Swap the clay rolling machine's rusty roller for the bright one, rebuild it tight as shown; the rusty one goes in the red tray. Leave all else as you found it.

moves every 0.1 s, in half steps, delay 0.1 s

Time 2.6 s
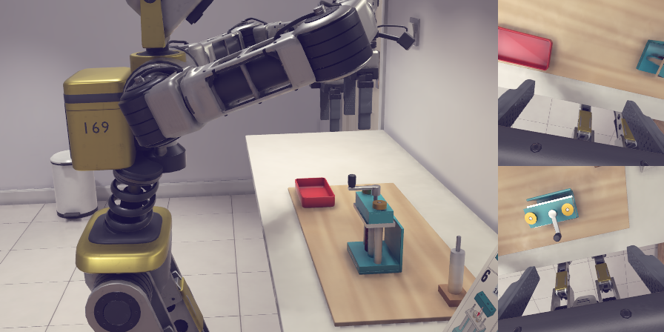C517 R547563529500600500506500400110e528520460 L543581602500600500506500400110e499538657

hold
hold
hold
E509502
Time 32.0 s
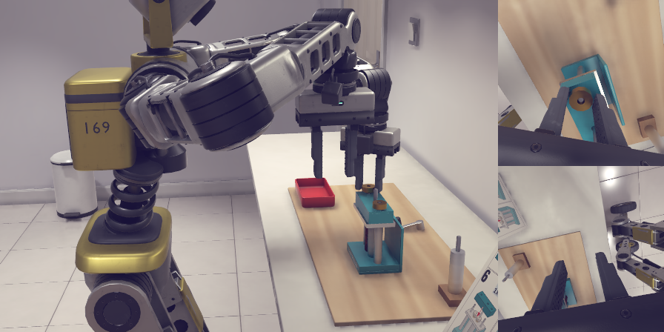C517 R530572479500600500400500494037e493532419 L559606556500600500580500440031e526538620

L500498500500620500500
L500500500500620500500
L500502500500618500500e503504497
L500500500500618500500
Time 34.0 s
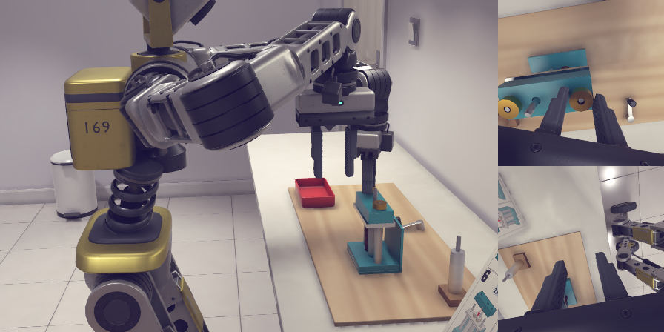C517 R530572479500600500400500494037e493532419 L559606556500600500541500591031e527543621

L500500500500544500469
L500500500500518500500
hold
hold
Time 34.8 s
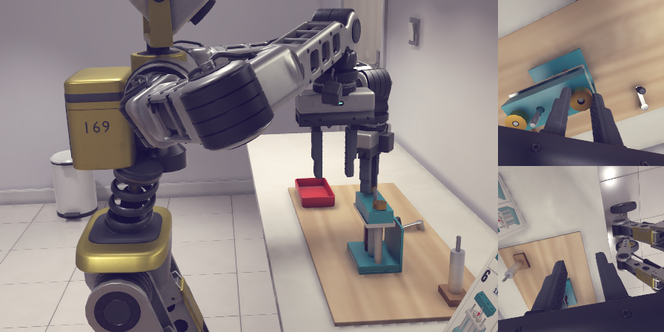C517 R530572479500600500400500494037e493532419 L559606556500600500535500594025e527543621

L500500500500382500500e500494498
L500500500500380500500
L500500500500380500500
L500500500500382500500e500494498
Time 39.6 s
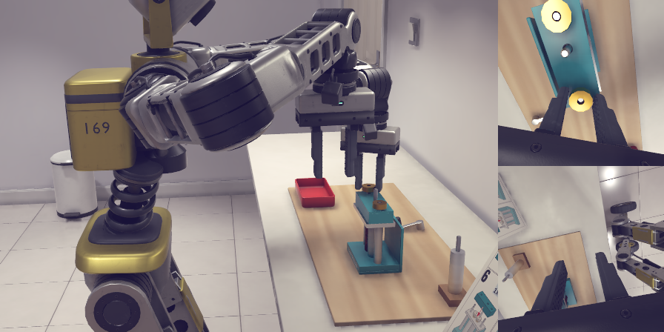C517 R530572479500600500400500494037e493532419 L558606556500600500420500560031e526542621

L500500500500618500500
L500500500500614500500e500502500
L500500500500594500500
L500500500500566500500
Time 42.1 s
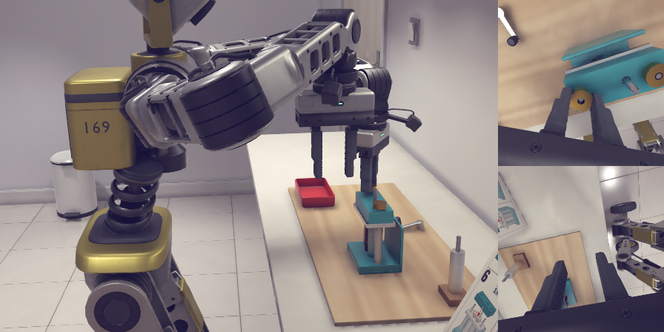C517 R530572479500600500400500494037e493532419 L558605556500600500473500404025e526540620

L500500500500382500500
L500500500502382500500
L500500500502382500500
L500500500502384500500e499486498
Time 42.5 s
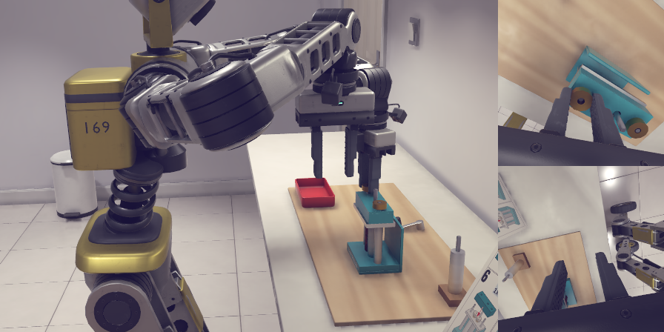C517 R530572479500600500400500494037e493532419 L558605556500600500558500418025e526538620

L500500500500392500500
L500494500500432498500
L500490500500476498500
L500492500500496500500
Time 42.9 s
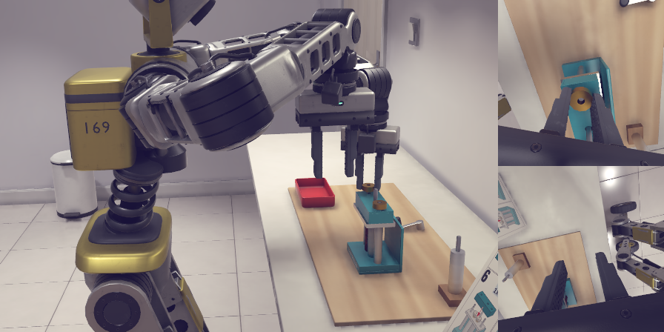C517 R530572479500600500400500494037e493532419 L558604556500600500595500468025e526536620

hold
hold
hold
L500476500
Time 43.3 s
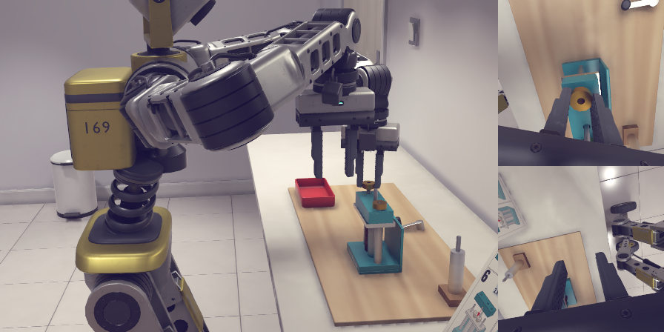C517 R530572479500600500400500494037e493532419 L558604556500600500595500469025e526536620

L500456502500506500500
L498458518500526500500
L495472536500550500500
L495488554500574500500
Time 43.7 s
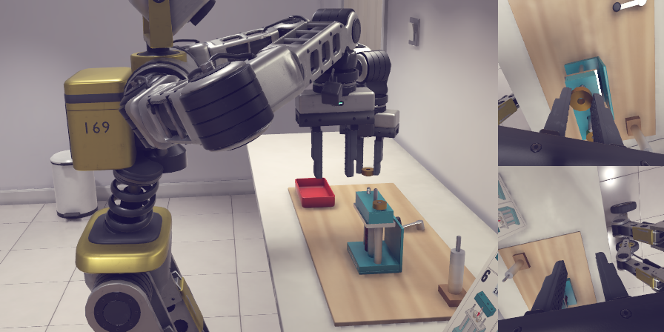C517 R530572479500600500400500494037e493532419 L558596560500600500587500451025e524533624

L493504564500592500500e477506554
L491524562500600502500e477514550
L493536554500602502500e479520544
L494548548502604500500
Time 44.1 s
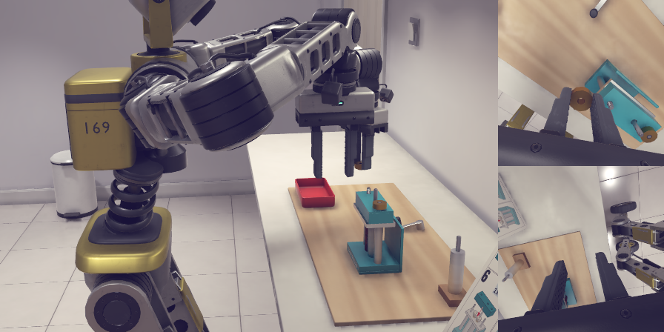C517 R530572479500600500400500494037e493532419 L556599572500600500541500409025e520535633

L495552544502604500500
L494558542500602500500
L494562540500602500500e483526527
L495564538500602500500e487524519
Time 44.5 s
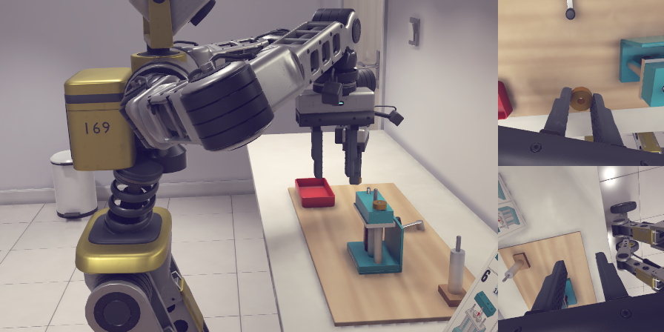C517 R530572479500600500400500494037e493532419 L555611582500600500465500406025e516542640

L497562536500602500500e487526519
L497564538500602500500e485526519
L495564536500600500500e486524517
L497552528500582500500
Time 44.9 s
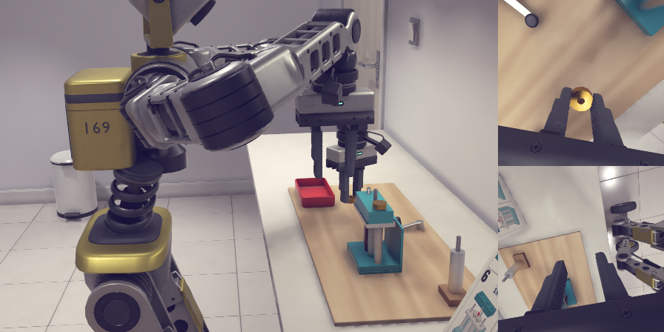C517 R530573479500600500400500494037e493532419 L554625590500600500410500457025e513547644

L497536520500560500500
L497520512500534500500
L499506504
hold
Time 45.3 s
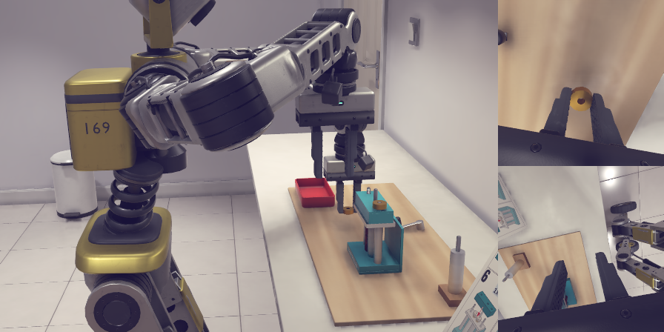C517 R530572479500600500400500494037e493532419 L554632594500600500400500494025e512551646

L500498500500500500500
hold
L500502500
L500518500
L500532500
L500532500
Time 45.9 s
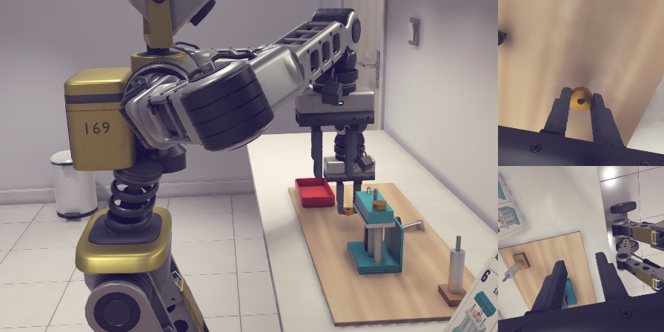C517 R530572479500600500400500494037e493532419 L554633594500600500400500494025e512552646

L500524500
L500516500
L500508500500500498513
hold
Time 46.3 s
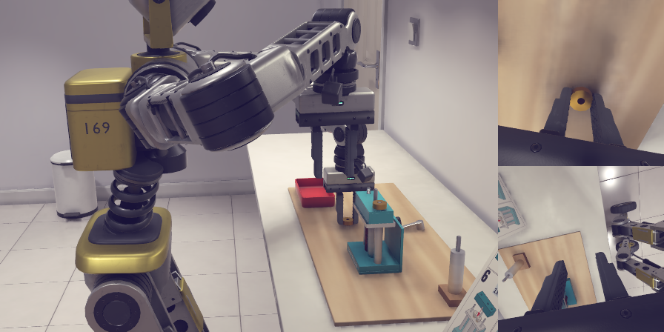C517 R530572479500600500400500494037e493532419 L554639594500600500400500494025e512555645

L500500500
hold
L500496500
L500476498500504502500
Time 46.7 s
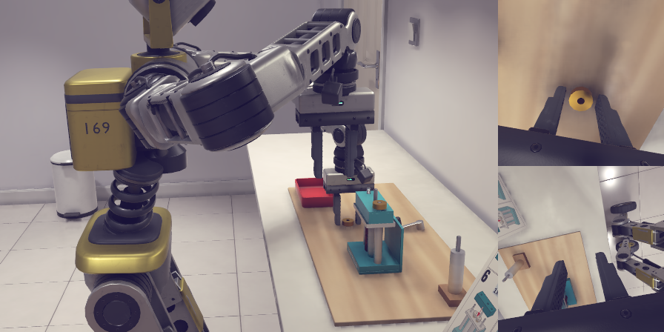C517 R530572479500600500400500494037e493532419 L554639594500600500400500494038e512555645

L501450496500512500500
L501418486500544500497e501458502
L503396472500578500500e507446498
L503386462500596500500e509446490
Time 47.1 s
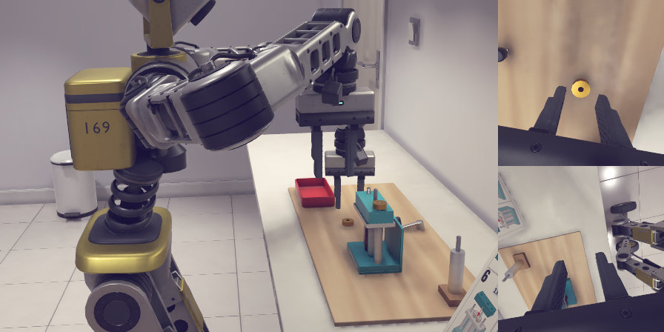C517 R530572479500600500400500494037e493531419 L554623590501600500404501527035e512547646

L504388460500600502500e513448481
L504402450501602502500
L507420438500604500500
L508442424500604500500
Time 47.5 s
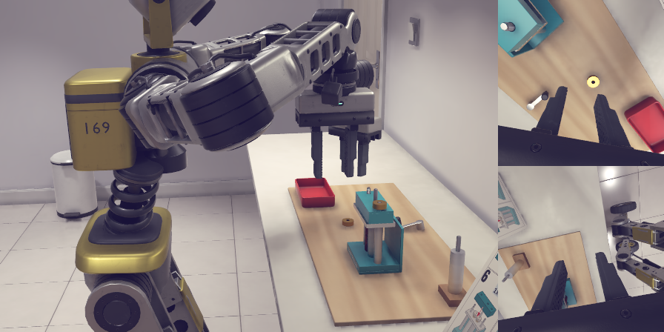C517 R530572479500600500400500494037e493532419 L555601579500600500450500586035e516537640

L510460410500604500497e540480429
L509480395500602500500
L512496385500602500500
L513506380500604500500
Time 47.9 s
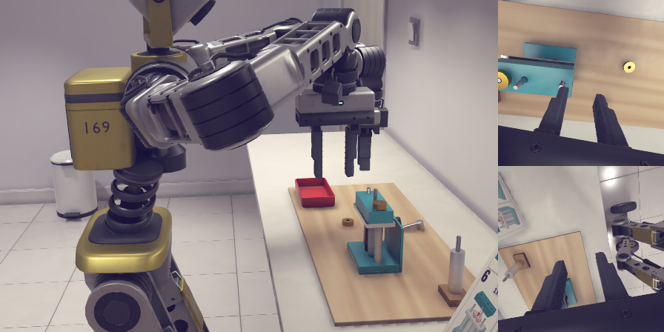C517 R530572479500600500400500494037e493532419 L557595560500600500516500599032e523535627

L512510382500600500500e529514392
L510508400498582500500e516506409
L505508427498560500500
L505504462498532500500
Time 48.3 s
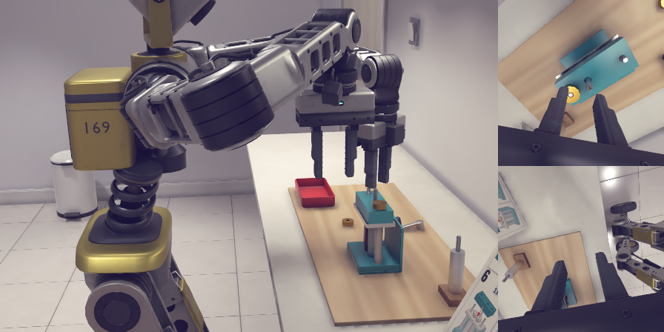C517 R530572479500600500400500494037e493532419 L559597535499600500577500564032e530538601

L503502488
L502500500499502498500
hold
L500500500500500500500
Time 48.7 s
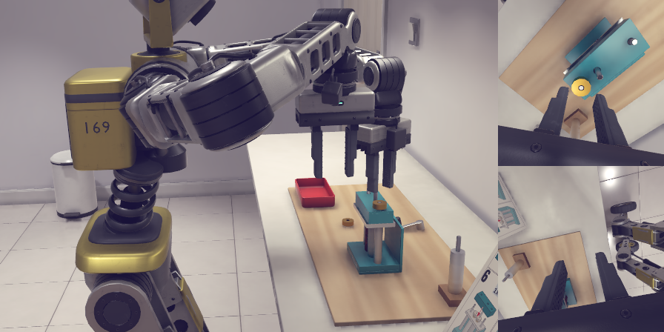C517 R530572479500600500400500494037e493532419 L560597534500600500580500560032e530539600

hold
L500504500
L500522502
L500540502
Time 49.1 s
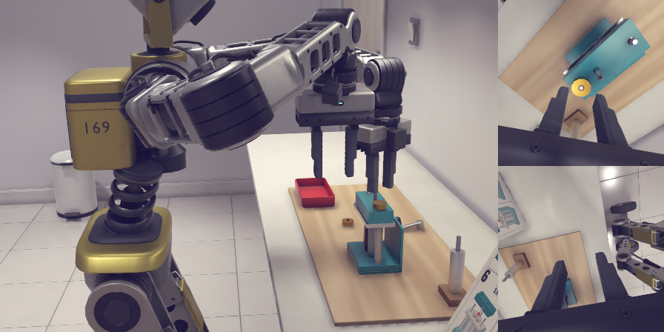C517 R530572479500600500400500494037e493532419 L560599534500600500580500560032e530540600

L500540500
L500528500
L500518500
L500508500500500500468
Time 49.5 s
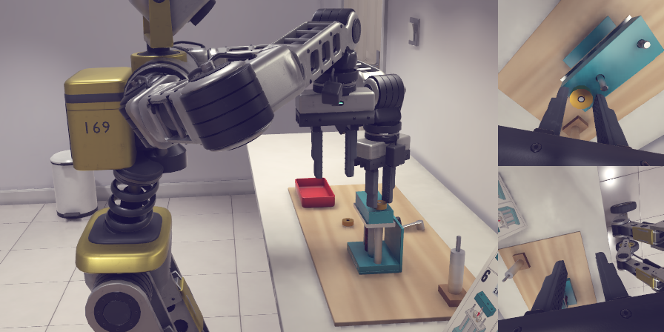C517 R530572479500600500400500494037e493532419 L560606534500600500580500560032e530544600

hold
L500502500
hold
L500502500500492500500
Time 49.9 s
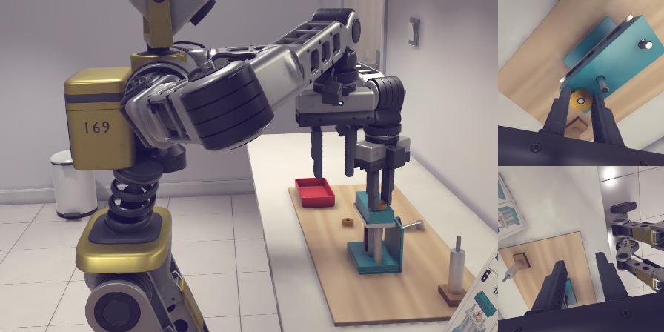C517 R530572479500600500400500494037e493532419 L560606534500600500580500560026e530544600

L500502500500450500500
L500502500500406500500e501494496
L500502500500386500500
L500502500500382500500e500494498
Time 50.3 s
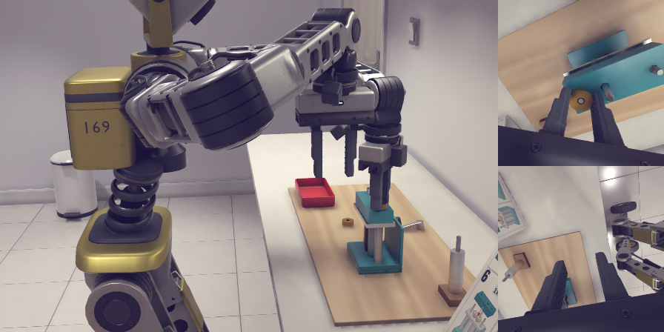C517 R530572479500600500400500494037e493532419 L560606534500600500544500590026e530543600

L500502500502384500500
L500502500502384500500e499492496
L500502500500382500500
L500502500500382500500
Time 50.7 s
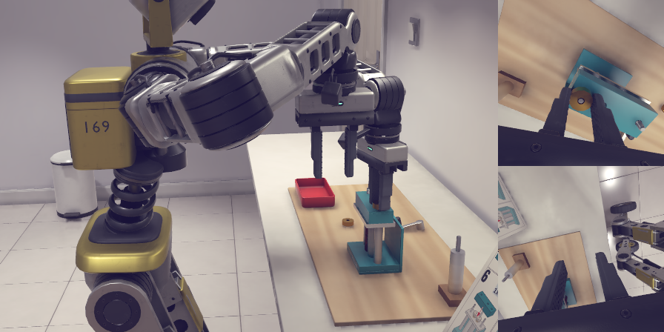C517 R530573479500600500400500494037e493532419 L560606534500600500449500586026e530542599

L500502500502382500500e499490496
L500502500502384500500
L500502500500384500500
L500502500500382500500e498490500
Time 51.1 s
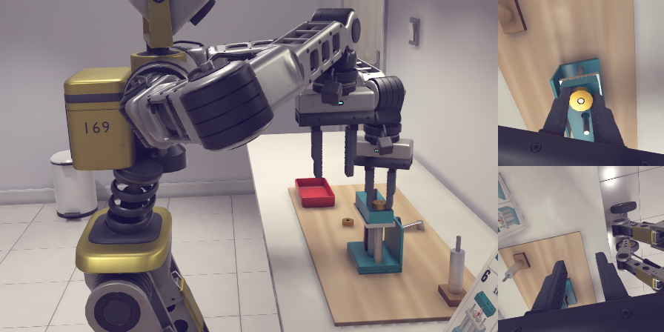C517 R530572479500600500400500494037e493532419 L560606534500600500401500515026e530540599

L500502500500382500500
L500502500500382500500
L500502500500384500500e500494498
L500502500500384500500
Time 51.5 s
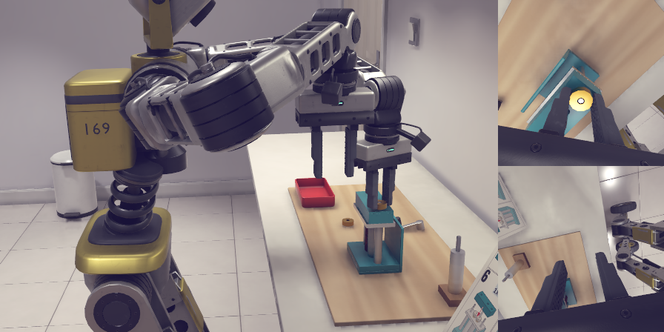C517 R530572479500600500400500494037e493532419 L560606534500600500426500433026e530538599

L500502500500382500500e499488496
L500502500502382500500
L500502500502382500500
L500502500500384500500e497484495
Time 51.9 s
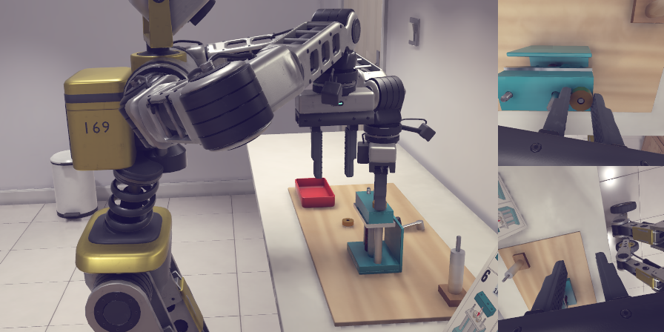C517 R530572479500600500400500494037e493532419 L560606534500600500506500400026e530536598

L500502500500384500500
L500502500500382500500
L500502500500382500500
L500502500500384500500e498484493
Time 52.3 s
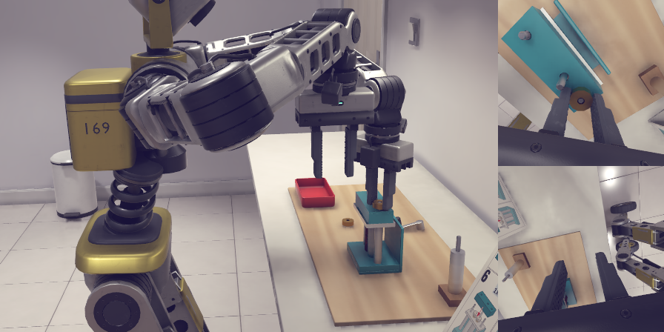C517 R530572479500600500400500494037e493532419 L560606534500600500581500441026e529534597

L500502500502384500500
L500502500502390500500
L500502500500432500500
L500502500500476500500
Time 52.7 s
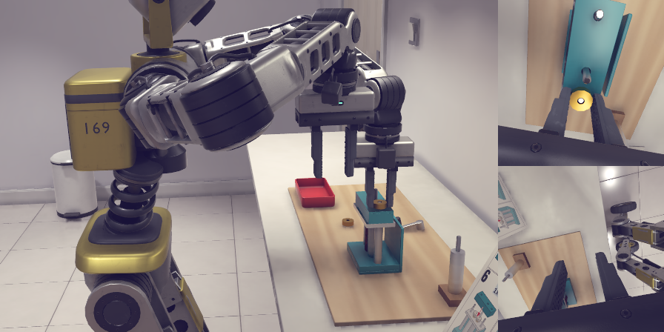C517 R530572479500600500400500494037e493532419 L560606534500600500600500508026e529531596

hold
hold
L500502500500502500510
L500502500500502500505
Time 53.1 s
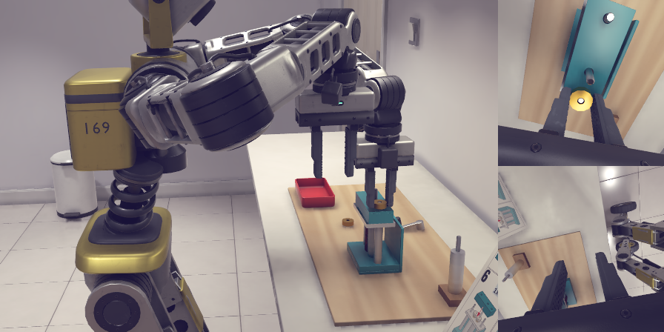C517 R530572479500600500400500494037e493532419 L560606534500600500599500512036e529531596

hold
hold
L500498500500508500500
L500498500500550500500e500498498
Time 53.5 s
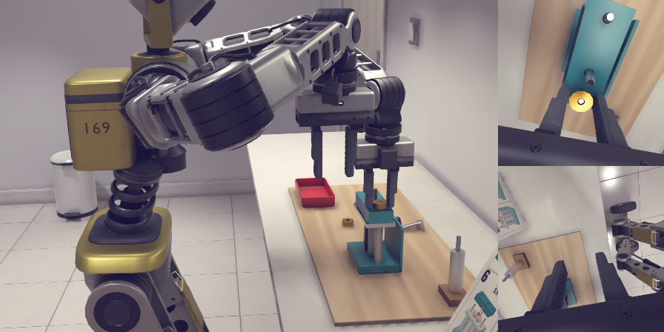C517 R530572479500600500400500494037e493532419 L560606534500600500600500509031e529531596

L500500500500594500500
L500500500500614500500
L500502500500618500500e502516507
L500500500500620500500
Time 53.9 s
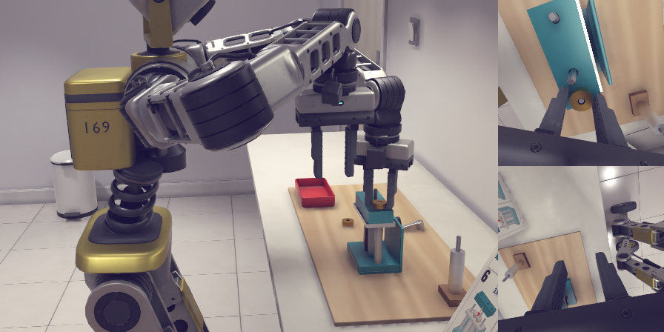C517 R530572479500600500400500494037e493532419 L560606534500600500577500436031e529533597

L500500500500620500500e503514505
L500500500500618500500
L500500500500618500500e501508502
L500500500500618502500
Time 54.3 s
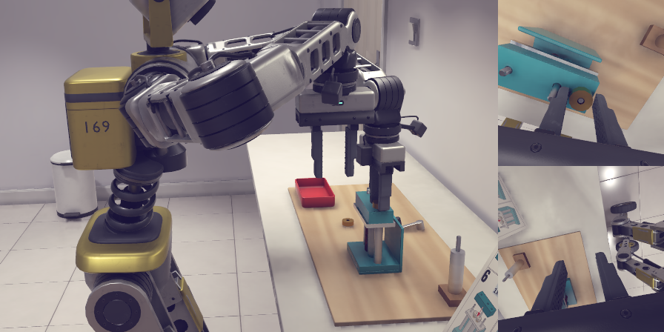C517 R530572479500600500400500494037e493532419 L560606534500600500498500400031e530536598

L500500500500618502500
L500500500500618500500e502510499
L500500500500620500500
L500500500500620500500e500504502
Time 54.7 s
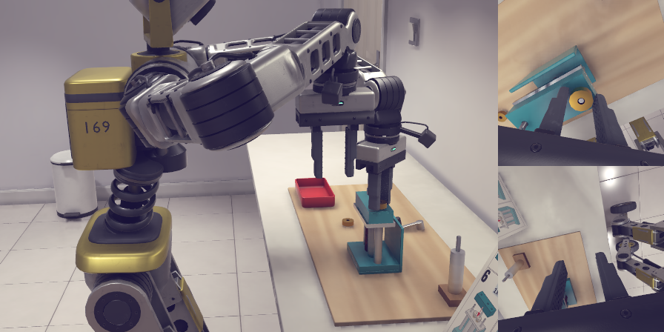C517 R530572479500600500400500494037e493532419 L560606534500600500428500431031e530538599

L502502500500618500500
L500500500500618500500
L500500500500618500500e502508500
L500500500500618500500
